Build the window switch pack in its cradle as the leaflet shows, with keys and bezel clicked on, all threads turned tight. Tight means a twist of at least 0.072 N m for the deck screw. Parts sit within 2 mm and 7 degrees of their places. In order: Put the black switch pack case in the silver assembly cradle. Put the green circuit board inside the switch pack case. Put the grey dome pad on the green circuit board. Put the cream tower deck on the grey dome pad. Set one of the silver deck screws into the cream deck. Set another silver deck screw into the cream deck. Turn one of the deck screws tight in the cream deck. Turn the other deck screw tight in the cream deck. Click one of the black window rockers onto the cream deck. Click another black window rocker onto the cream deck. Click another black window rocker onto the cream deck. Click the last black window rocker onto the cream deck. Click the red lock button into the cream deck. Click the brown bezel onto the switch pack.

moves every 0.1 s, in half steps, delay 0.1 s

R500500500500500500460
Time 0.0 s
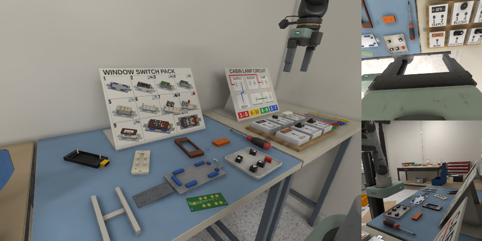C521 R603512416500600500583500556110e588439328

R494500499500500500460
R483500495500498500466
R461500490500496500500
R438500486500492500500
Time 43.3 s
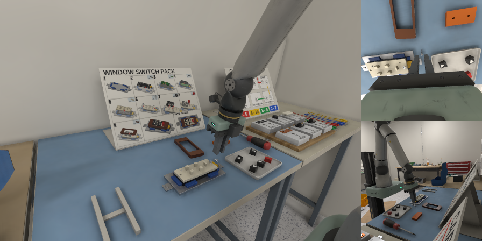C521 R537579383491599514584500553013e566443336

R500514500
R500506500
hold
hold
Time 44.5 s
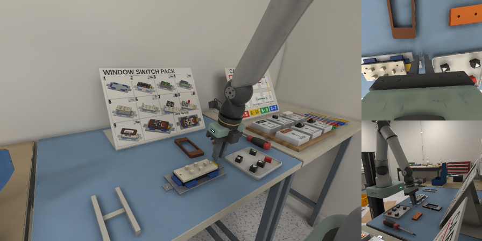C521 R537583383491599513584501554013e566445339

R498516502
R500512500
hold
R500502500
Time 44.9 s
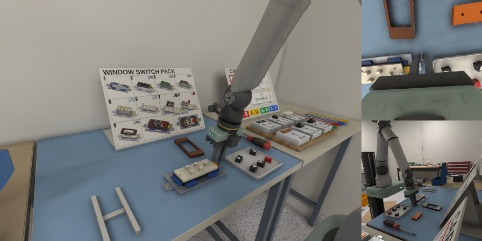C521 R537586383491599513584501554013e564447341

R500500500500500500497
R500500500500500500496
hold
R500500500500500500497
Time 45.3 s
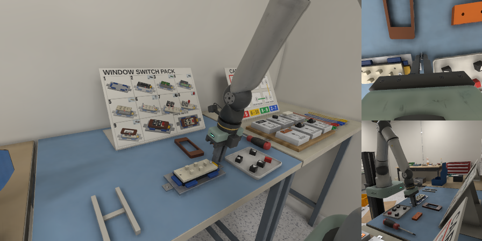C521 R537586383491599513584501554009e564447341

hold
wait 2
R499498504
R498498510
R498498512
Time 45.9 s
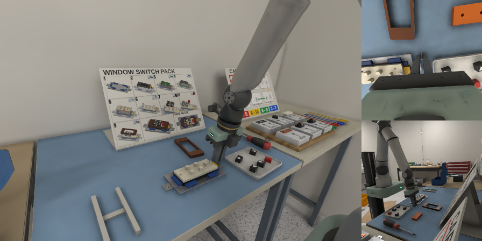C521 R536585384491599513584501554008e564447341

R496500511
R496502509
hold
R500500502
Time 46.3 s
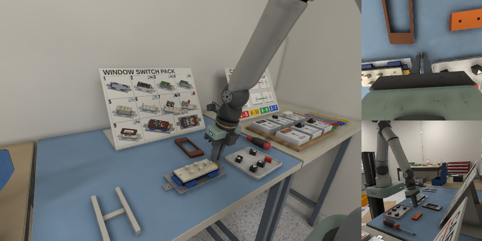C521 R536585386491599513584501554008e565448342

R500500500500500500507
hold
hold
hold
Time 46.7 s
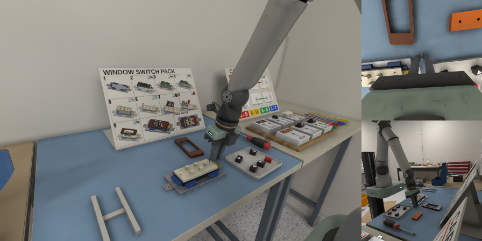C521 R536585386491599513584501554015e565448342

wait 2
R502500498500504500500
R503498495500506500500
R503500495500506500500
R503502496
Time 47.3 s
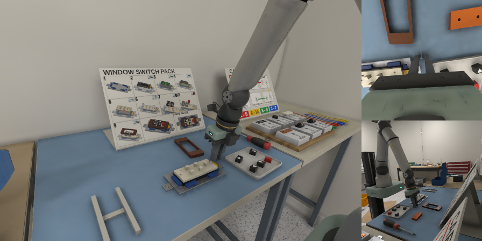C521 R536585385491599513586501551015e564447341

hold
hold
R500500500500502500497
hold
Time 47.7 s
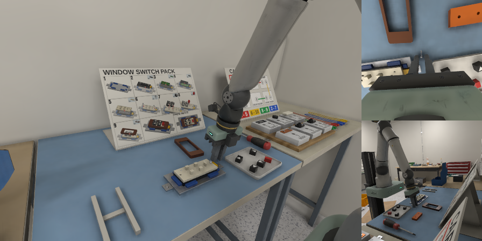C521 R537585385491599514587501550012e564447341

hold
R500500500500500500497
hold
R500500500500498500497
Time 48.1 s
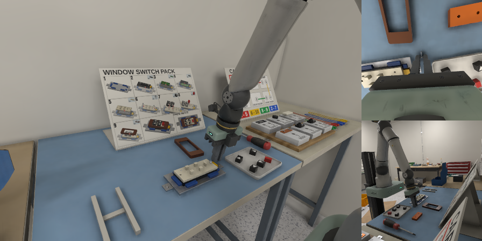C521 R537585385491599514587501550008e563447341

hold
hold
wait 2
R500474500
R500446500
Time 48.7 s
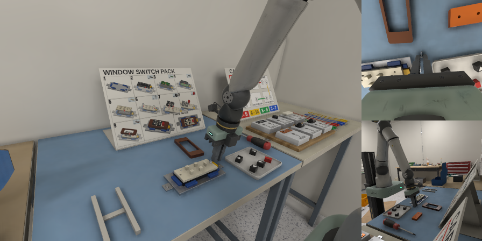C521 R537584385491599513586501550008e565446340

R497430495498496498500
R493432493493488495500
R486456487484476489500
R480486480479464484500
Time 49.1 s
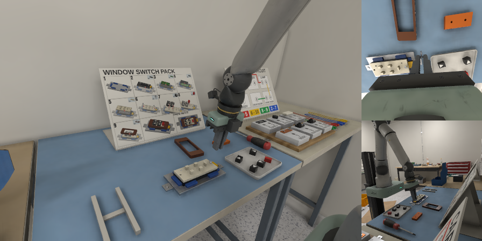C521 R536571383494599510583500556008e569440332

R472502476474454477500
R471500472473448472500
R471500470476448467500
R469502469478448465500e447530532
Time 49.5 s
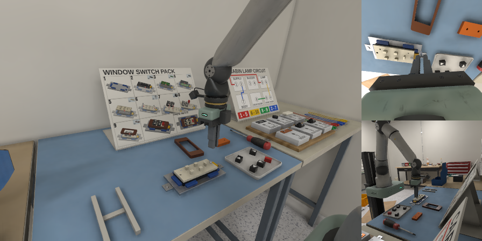C521 R529570377516598490554500584008e561445339

R467502469483446464500e440532527
R471500470487446461500e431532517
R469500469492446460500e423530507
R469500469494448460500
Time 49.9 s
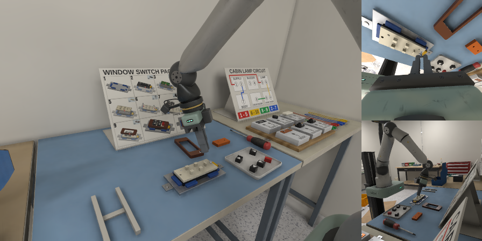C521 R523570371544589491520500598008e547452343

R471500470498448459500
R471500470504446460500
R469500469508446459500
R469500469512446460500
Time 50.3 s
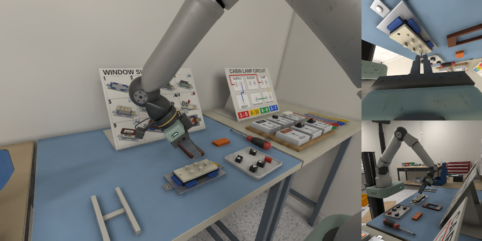C521 R516570364570569518475500597008e528459339

R469500469516446462500
R471500470519448465500
R473502472520454469500e432534462
R478506477517460475500e443534468
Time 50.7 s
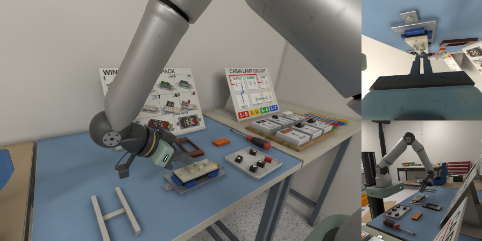C521 R509570357572544554440500580008e511466331

R485510485513472484500e458528475
R490512490510482492500e471522484
R495510495
R500508498500498498500
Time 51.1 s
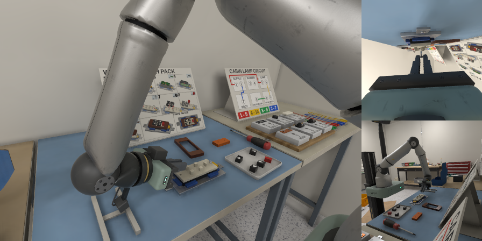C521 R507572355565534567428500570008e505470327

hold
hold
hold
hold
hold
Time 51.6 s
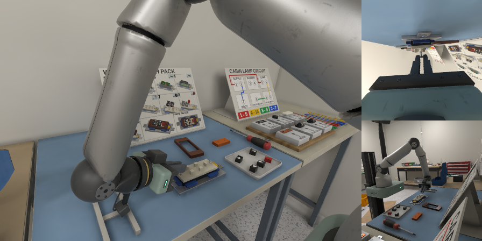C521 R507573355566534568428500570008e504471327

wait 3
R500502500
R498504500
R498506500
R500508500
R502510500
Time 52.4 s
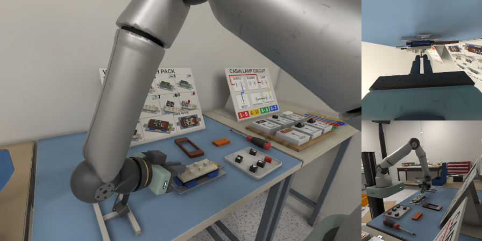C521 R507574355566534568428500570008e504472327

R500508500
R500508500
R500508500
R500508500
